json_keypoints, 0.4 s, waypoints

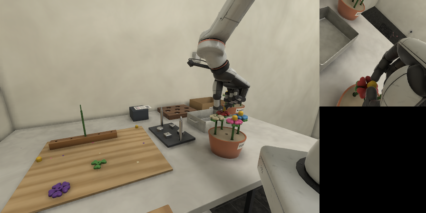R 269 -372 169, -1 0 -100, -59 -81 0, 3, tips 25 49 154, 26 83 157, 9 63 92, -14 60 82, -31 59 74. Base. Camera 290 298 365, 37 -89 -27, -92 -38 -1
{"arm": {"points": [270.3, -372.0, 288.8, 276.3, -362.4, 168.7, 262.5, -381.3, 168.8], "thumb": [24.7, 48.7, 154.3], "index": [25.6, 83.4, 156.8], "middle": [9.2, 63.4, 91.6], "ring": [-14.1, 59.6, 81.9], "little": [-30.7, 58.7, 74.3]}, "base": [0.0, 0.0, 0.000]}

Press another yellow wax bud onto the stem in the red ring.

{"arm": {"points": [269.6, -374.4, 286.6, 275.0, -364.1, 166.7, 262.9, -380.6, 166.5], "thumb": [26.7, 58.7, 150.3], "index": [27.1, 73.9, 151.8], "middle": [9.3, 63.5, 91.7], "ring": [-14.6, 59.4, 82.3], "little": [-30.0, 58.3, 74.6]}, "base": [-0.2, 0.1, 0.000]}
